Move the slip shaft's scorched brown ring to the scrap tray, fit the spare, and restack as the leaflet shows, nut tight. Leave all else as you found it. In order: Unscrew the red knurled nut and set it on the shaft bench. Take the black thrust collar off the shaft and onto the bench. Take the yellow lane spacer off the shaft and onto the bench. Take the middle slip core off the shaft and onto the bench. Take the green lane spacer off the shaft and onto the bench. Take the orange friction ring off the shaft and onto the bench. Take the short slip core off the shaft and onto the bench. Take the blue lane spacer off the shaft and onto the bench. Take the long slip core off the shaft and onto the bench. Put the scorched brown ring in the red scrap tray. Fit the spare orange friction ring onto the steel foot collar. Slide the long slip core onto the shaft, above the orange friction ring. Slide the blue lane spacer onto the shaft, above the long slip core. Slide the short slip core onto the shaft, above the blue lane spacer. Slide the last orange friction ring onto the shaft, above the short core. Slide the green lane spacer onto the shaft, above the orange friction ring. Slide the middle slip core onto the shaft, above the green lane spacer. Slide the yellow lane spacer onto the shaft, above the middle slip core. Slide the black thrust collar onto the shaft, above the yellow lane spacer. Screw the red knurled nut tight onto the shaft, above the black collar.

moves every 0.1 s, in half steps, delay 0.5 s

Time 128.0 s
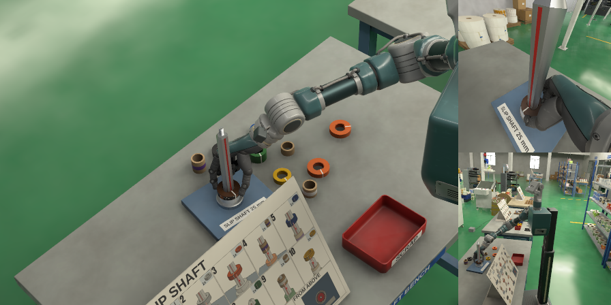C547 R469832534482587454407500538031t515515624i515578625m507544570r490540563l479539556e577783578

Rm500500497l500501498
R500498498m500501498r499501499
R500492498
R500482498
R500464498r500501499l500501500e499484512
R500446498e497476518
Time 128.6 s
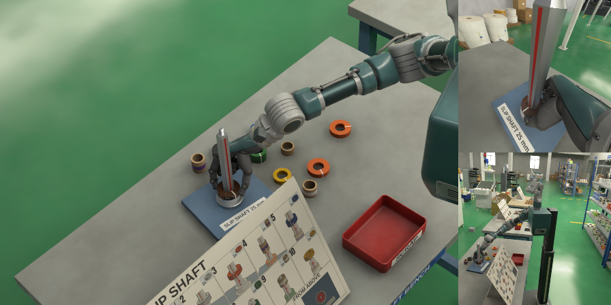C547 R469832534481587454407500538031t515515624i515578625m507544565r490541558l479540553e577783578

R500424498e495470522
R500406498e492464524
R500398498e488460523
R500398498e487460521
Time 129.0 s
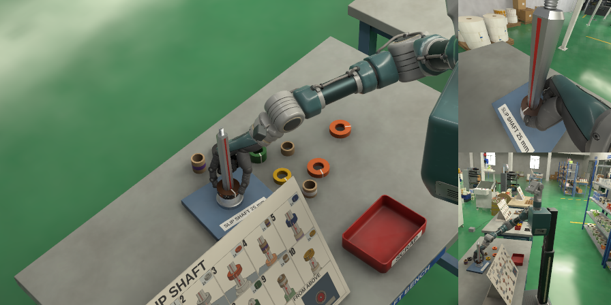C547 R469830534482587454407500538032t515515625i515578625m507545563r490542557l478541551e577782578

R500398498e485460519
R500396500e483458517
R500396500e481456517
R500400498e479456515
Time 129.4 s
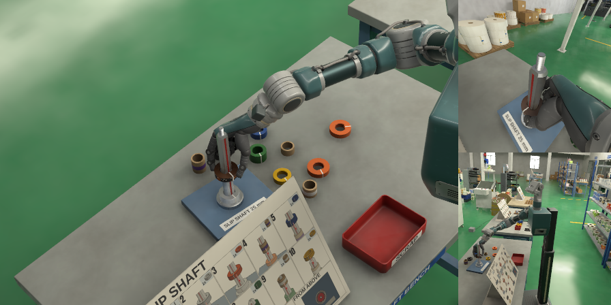C547 R469813534481587454407500538032t515515625i515578625m507545563r490542556l478542551e576777582

R500416500
R500436498t500520496r500501500
R500464496
hold
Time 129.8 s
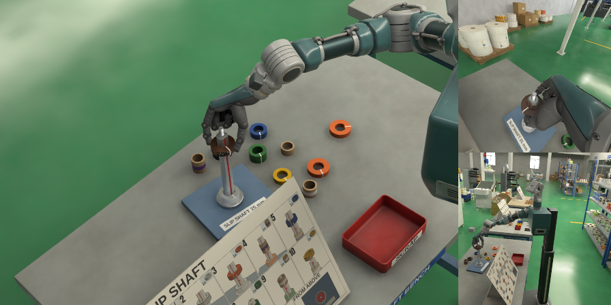C547 R469792534481587454407500538032t515515625i515577625m507545563r490542556l478542551e573768586

hold
hold
R523500487502490500500
R547502479504480500500
